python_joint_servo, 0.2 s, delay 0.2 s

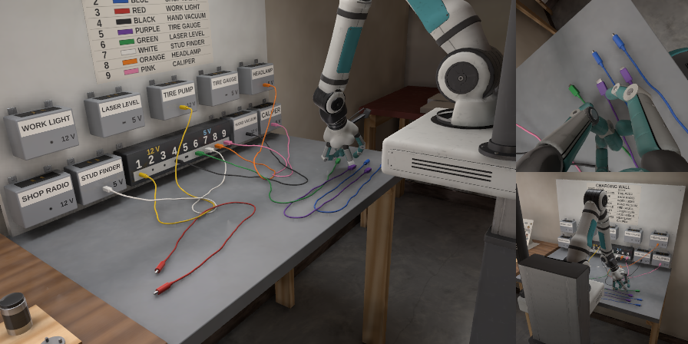R joints 3 30 133 -72 35 -30, 436 -155 59, 4 -55 -83, -6 83 -55, 39, tips 0 28 100, 22 -7 146, 16 22 109, -16 22 108, -21 -7 147. Torso joints 752. Base. Camera -191 1038 526, 60 -71 -36, -78 -63 -5
arm.servo_j([0.048, 0.523, 2.325, -1.258, 0.613, -0.519])
arm.gripper.move(0.039)
arm.move_thumb(0.000, 0.028, 0.100)
arm.move_index(0.022, -0.007, 0.146)
arm.move_middle(0.016, 0.022, 0.109)
arm.move_ring(-0.016, 0.022, 0.108)
arm.move_little(-0.021, -0.007, 0.147)
torso.move(0.752)
base.move(0.000, 0.000, 0.000)

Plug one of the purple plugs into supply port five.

arm.servo_j([0.050, 0.567, 2.316, -1.312, 0.598, -0.459])
arm.move_index(0.022, -0.006, 0.146)
arm.move_little(-0.022, -0.008, 0.147)
